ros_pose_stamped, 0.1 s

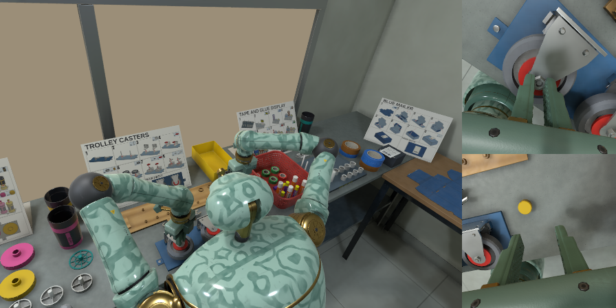R 469 -255 176, 1 0 -100, -1 -100 0, 40. L 393 47 80, -1 1 -100, 43 -90 -1, 13. Base. Camera -184 315 926, 64 -50 -58, -55 -83 10
right_pose: {position: {x: 0.4689, y: -0.2545, z: 0.1758}, orientation: {x: -1.000, y: 0.004, z: -0.004, w: 0.001}}
right_gripper: {position: 0.0397}
left_pose: {position: {x: 0.3928, y: 0.0474, z: 0.0799}, orientation: {x: -0.975, y: -0.223, z: 0.007, w: 0.004}}
left_gripper: {position: 0.0125}
base: {forward: 0.0000, left: 0.0000, turn_left: 0.000}

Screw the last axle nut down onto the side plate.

right_pose: {position: {x: 0.4689, y: -0.2543, z: 0.1758}, orientation: {x: -1.000, y: 0.004, z: -0.004, w: 0.001}}
left_pose: {position: {x: 0.3927, y: 0.0474, z: 0.0794}, orientation: {x: -1.000, y: 0.007, z: 0.006, w: 0.004}}
left_gripper: {position: 0.0084}
base: {forward: 0.0000, left: -0.0002, turn_left: 0.000}
